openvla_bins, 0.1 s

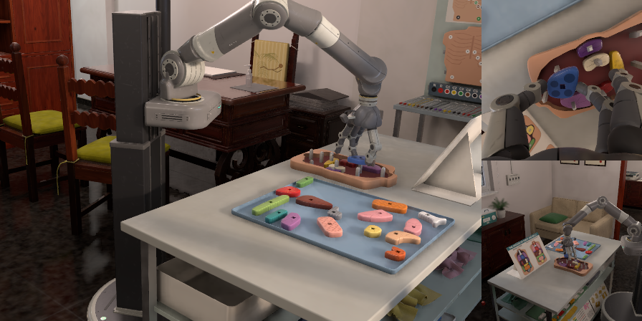R 405 -17 1833, -4 95 32, -42 -30 86, 53, tips 0 -39 176, 30 94 177, 0 37 178, -30 94 176. Base. Camera 1450, 4 -95 -31

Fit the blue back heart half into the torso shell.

131 126 136 128 110 121 64 128 128 128 128 128 128 128 128 128 128 128 128 128 128 128
